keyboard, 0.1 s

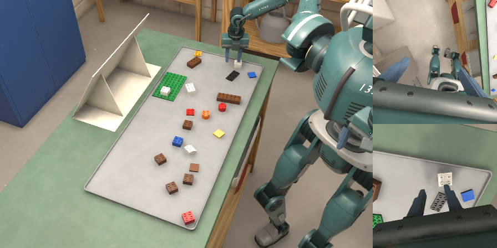R 201 1035 1328, 0 100 0, 100 0 0, 40. L 394 684 509, 0 100 0, -56 0 83, 110. Base. Camera 1089, 0 74 67, 100 0 0

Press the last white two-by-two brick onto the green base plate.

R> d8 w5 e2
